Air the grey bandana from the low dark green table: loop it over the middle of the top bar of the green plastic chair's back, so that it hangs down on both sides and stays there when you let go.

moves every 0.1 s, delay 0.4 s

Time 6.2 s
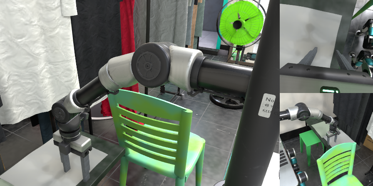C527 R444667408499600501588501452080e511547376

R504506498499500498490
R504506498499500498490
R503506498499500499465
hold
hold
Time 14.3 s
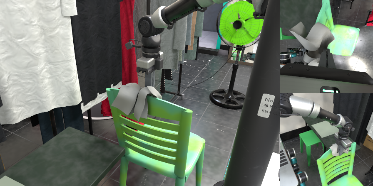C527 R510613457500600500548500587002e566503401

R500500500500500500540
R500500500500500500540
R500500500500500500540
R500500500500500500540
R500500500500500500540
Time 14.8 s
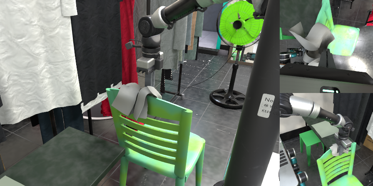C527 R510613457500600500548500587002e566503401

R500500500500500500538
hold
hold
R501499501
R503494505
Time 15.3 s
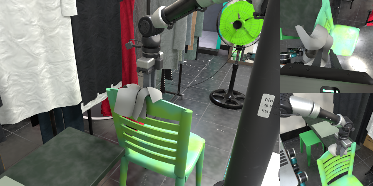C527 R510613457500600500549500587039e566503401

R506488511
R509479518
R511469521
R510456518
R507445513
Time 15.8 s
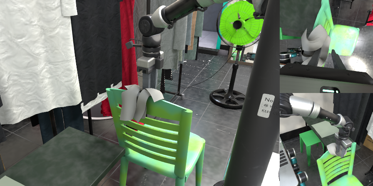C527 R511612458500600500549500587045e566503401

R504435508e506485492
R503433505e505485491
R503438504e502487492
R502451502
R500469501
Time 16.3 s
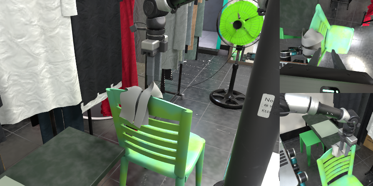C527 R514596464500600500549500587045e568500400

hold
hold
hold
hold
hold
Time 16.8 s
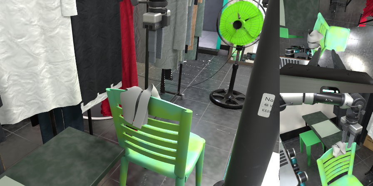C527 R515576466500600500549500587045e569495397

hold
hold
hold
hold
hold
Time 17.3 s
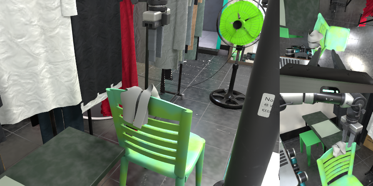C527 R515575466500600500549500587045e569495397

hold
hold
hold
hold
hold
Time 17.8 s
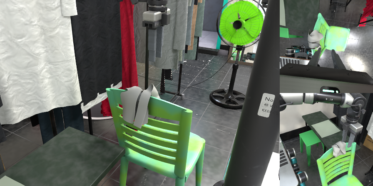C527 R515575466500600500549500587045e569495397

hold
hold
hold
hold
hold
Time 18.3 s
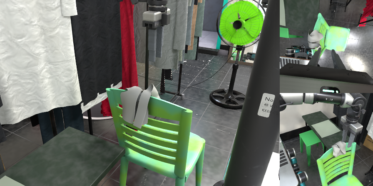C527 R515575466500600500549500587045e569495397

hold
hold
hold
hold
hold
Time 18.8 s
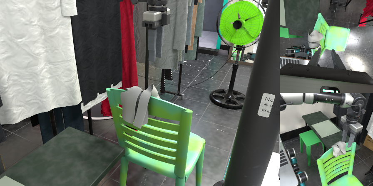C527 R515575466500600500549500587045e569495397

done
